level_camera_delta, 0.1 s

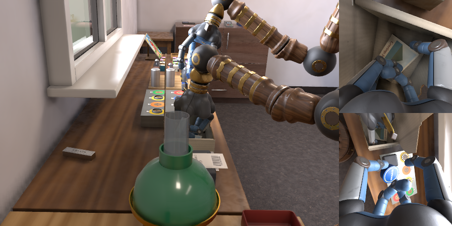R 86 284 1164, -39 88 -29, -60 0 80, 47, tips 0 -40 177, 47 0 179, -28 26 185, 26 0 113. L 69 473 960, -14 99 8, 46 0 89, 139, tips 0 65 179, -14 0 153, 0 -94 179, 26 0 113. Base. Camera 494, 1 37 93, 100 -2 0

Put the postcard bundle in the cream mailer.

R500500500500500500486t500506498i500500500m503489497r499500499 L501502500500500500510t500513501i498500498m500495501r501500500 B500500500
